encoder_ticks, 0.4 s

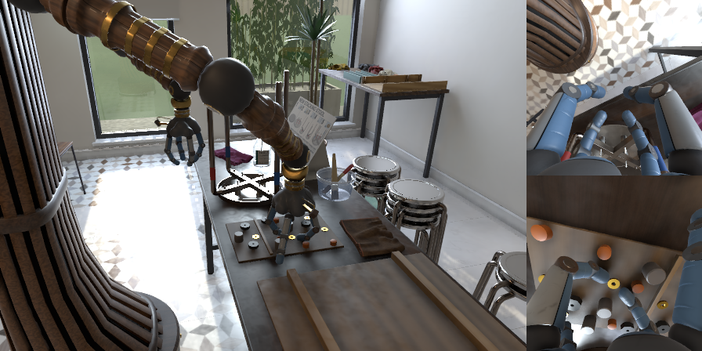R joints 36 68 -122 76 73 -55 -95, 669 -213 8, 0 1 -100, -84 54 0, 30, tips 0 -25 163, 146 0 157, 0 25 162, -146 0 157. L joints 79 67 -132 128 44 -75 -11, 391 293 109, 1 0 -100, -27 96 0, 52, tips 0 36 179, 36 0 179, 0 -35 179, -36 0 179. Torso joints 499. Base. Camera 301 -1199 685, 24 88 -40, 96 -26 1
2458,2821,658,2912,2877,1423,963,30,0,-25,163,146,0,157,0,25,162,-146,0,157,2951,2811,542,3499,2551,1194,1924,52,0,36,179,36,0,179,0,-35,179,-36,0,179,499,0,0,2048

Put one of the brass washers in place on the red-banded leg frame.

2457,2819,658,2909,2877,1425,962,21,0,-20,163,146,0,157,0,21,162,-146,0,157,2951,2811,542,3499,2551,1194,1923,52,0,36,179,36,0,179,0,-36,179,-35,0,179,499,0,0,2048
